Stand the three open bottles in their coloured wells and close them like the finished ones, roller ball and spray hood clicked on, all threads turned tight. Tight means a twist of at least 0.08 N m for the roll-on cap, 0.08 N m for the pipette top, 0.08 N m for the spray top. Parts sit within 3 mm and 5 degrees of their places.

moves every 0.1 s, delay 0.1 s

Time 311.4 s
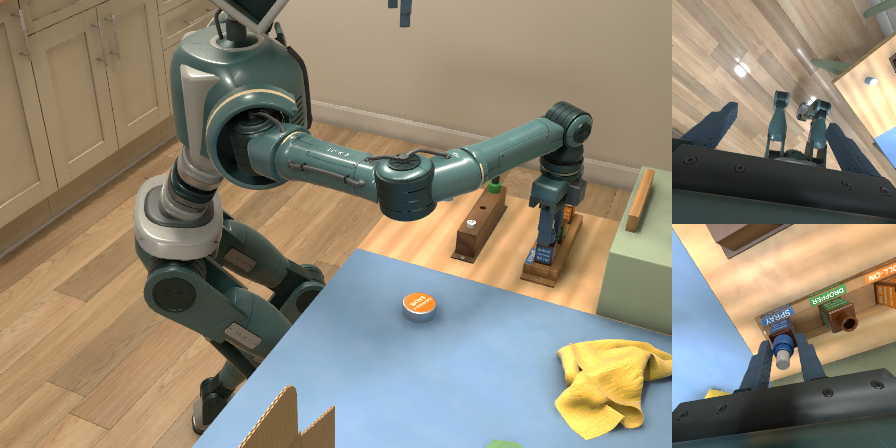C533 R596704550500600501551499586031e529658514 L536650676500600500514500401110e480611725

R500500500500448500500
R500500500500448501500
R500500500500448501500
R500500500501448500500
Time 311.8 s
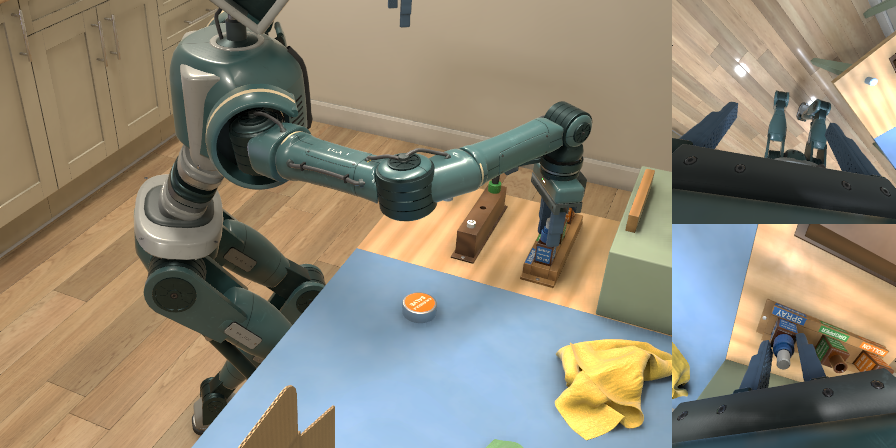C533 R596704550500600500475500597031e529658515 L536650676500600500514500401110e480610725

R500500500501448500500
R500500500500447500500
R500500500500448500500
R500500500500448500500e500498500
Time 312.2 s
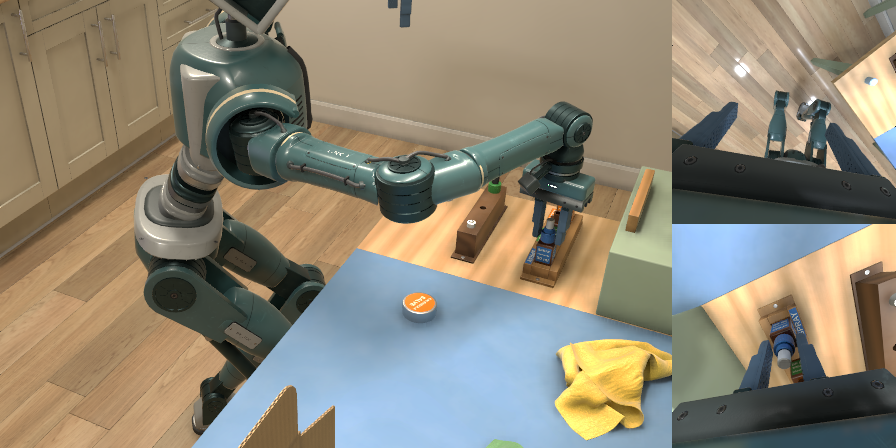C533 R596704550500600501413500550031e529659514 L536650676500600500514500401110e480610725

R500500500500448500500
R500500500500448500500
R500500500500460501469
R500500500500481501500
